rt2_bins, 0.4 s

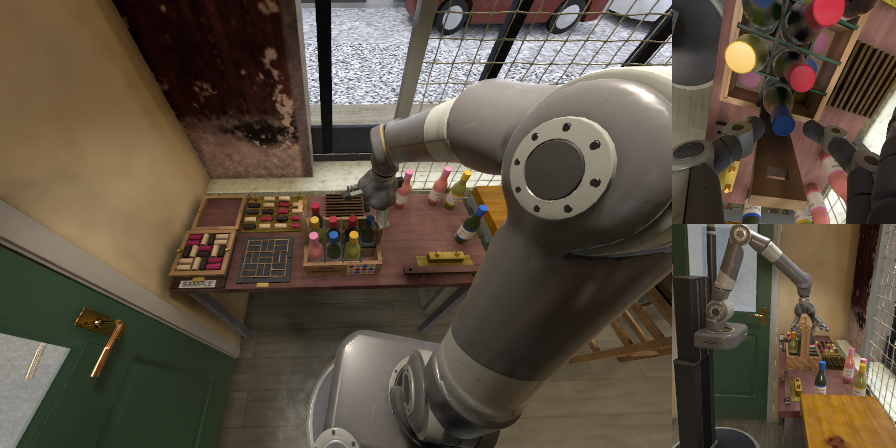R 498 150 1073, 9 5 -99, 88 46 10, 41, tips 0 -33 175, 30 116 165, 0 31 178, -30 123 158. Base. Camera 13 170 1664, 59 11 -80, 18 -98 0

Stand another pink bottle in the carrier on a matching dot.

0 132 126 189 128 128 131 186 128 128 128 128 132 124 128 128 128 128 128 127 128 128 128
